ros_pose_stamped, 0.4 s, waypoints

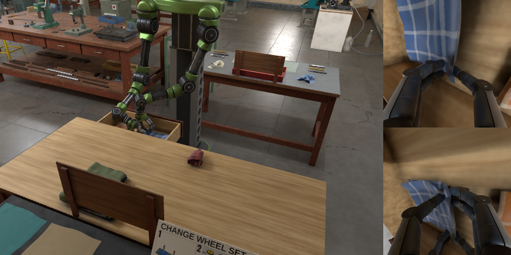R 507 -79 673, 1 52 -86, -1 -86 -52, 9, tips 0 -13 145, 12 12 146, -12 12 146. L 380 -78 671, 0 54 -84, -1 -84 -54, 9, tips 0 15 145, 12 -12 146, -12 -12 146. Base. Camera 1963 831 1832, -80 -30 -53, -37 93 3
right_pose: {position: {x: 0.5069, y: -0.0793, z: 0.6733}, orientation: {x: -0.963, y: 0.005, z: -0.003, w: 0.269}}
right_gripper: {position: 0.0086}
right_thumb: {thumb_x: 0.0000, thumb_y: -0.0135, thumb_z: 0.1447}
right_index: {index_x: 0.0115, index_y: 0.0122, index_z: 0.1459}
right_middle: {middle_x: -0.0115, middle_y: 0.0122, middle_z: 0.1459}
left_pose: {position: {x: 0.3796, y: -0.0777, z: 0.6714}, orientation: {x: -0.959, y: 0.002, z: 0.001, w: 0.283}}
left_gripper: {position: 0.0094}
left_thumb: {thumb_x: 0.0000, thumb_y: 0.0146, thumb_z: 0.1448}
left_index: {index_x: 0.0115, index_y: -0.0119, index_z: 0.1459}
left_middle: {middle_x: -0.0115, middle_y: -0.0119, middle_z: 0.1460}
base: {forward: 0.0000, left: 0.0000, turn_left: 0.000}

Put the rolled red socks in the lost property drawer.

right_pose: {position: {x: 0.5066, y: -0.0793, z: 0.6762}, orientation: {x: -0.964, y: 0.004, z: -0.002, w: 0.266}}
right_gripper: {position: 0.0191}
right_thumb: {thumb_x: 0.0000, thumb_y: -0.0190, thumb_z: 0.1459}
right_index: {index_x: 0.0115, index_y: 0.0172, index_z: 0.1463}
right_middle: {middle_x: -0.0115, middle_y: 0.0172, middle_z: 0.1464}
left_pose: {position: {x: 0.3797, y: -0.0773, z: 0.6745}, orientation: {x: -0.959, y: 0.003, z: 0.001, w: 0.283}}
left_gripper: {position: 0.0178}
left_thumb: {thumb_x: 0.0000, thumb_y: 0.0188, thumb_z: 0.1453}
left_index: {index_x: 0.0115, index_y: -0.0172, index_z: 0.1470}
left_middle: {middle_x: -0.0115, middle_y: -0.0183, middle_z: 0.1462}
base: {forward: 0.0004, left: 0.0001, turn_left: 0.000}
